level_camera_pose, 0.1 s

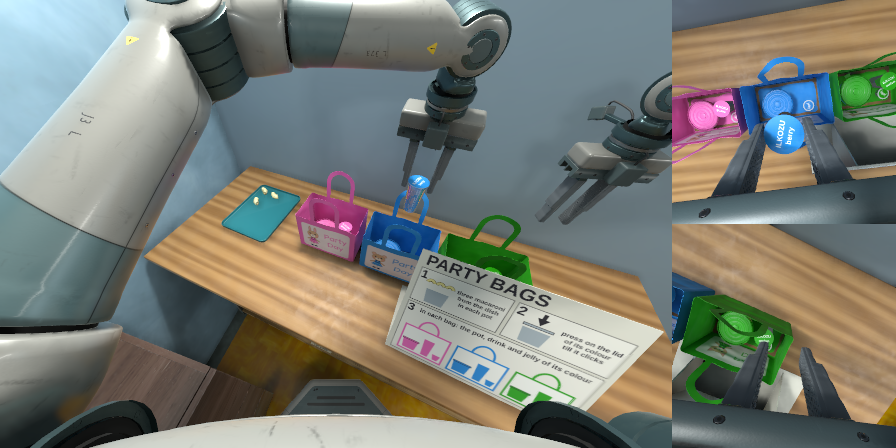R 496 374 349, 0 100 0, 99 0 -14, 39. L 183 317 399, 4 99 12, 91 1 -41, 46. Base. Head 0 49. Camera 662, 0 75 66, 100 0 0
R624593337500600500599500486039 L546579350504599512591501459046 B500500500 E500500

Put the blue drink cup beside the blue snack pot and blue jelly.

L555593350506599512589500454041
